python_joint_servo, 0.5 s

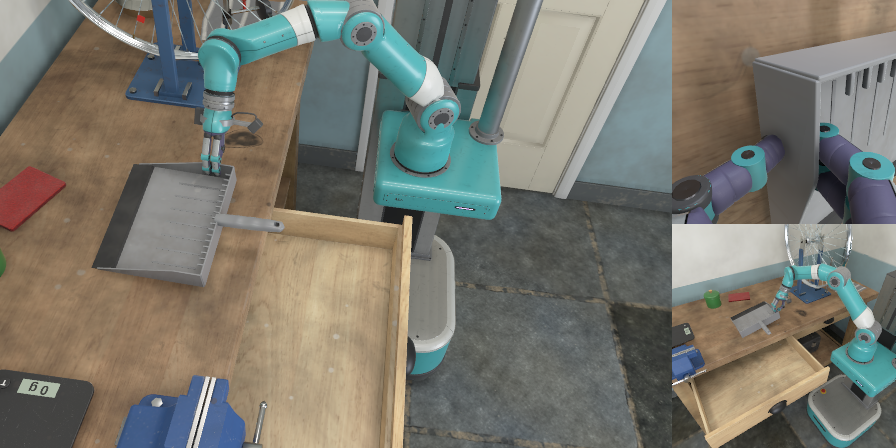R joints 69 36 72 5 75 -97, 325 -434 955, 43 -2 -90, 90 -5 44, 0, tips 0 -6 120, 10 5 123, -10 5 123. Torso joints 472. Camera 1222 -157 1846, -66 -2 -75, -11 99 8
arm.servo_j([1.201, 0.623, 1.252, 0.089, 1.314, -1.691])
arm.gripper.move(0.000)
arm.move_thumb(0.000, -0.006, 0.120)
arm.move_index(0.010, 0.005, 0.123)
arm.move_middle(-0.010, 0.005, 0.123)
torso.move(0.472)

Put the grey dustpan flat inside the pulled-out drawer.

arm.servo_j([1.040, 0.373, 1.477, 0.013, 1.184, -1.208])
arm.move_thumb(0.000, 0.019, 0.104)
arm.move_index(0.010, -0.019, 0.107)
arm.move_middle(-0.010, -0.019, 0.107)
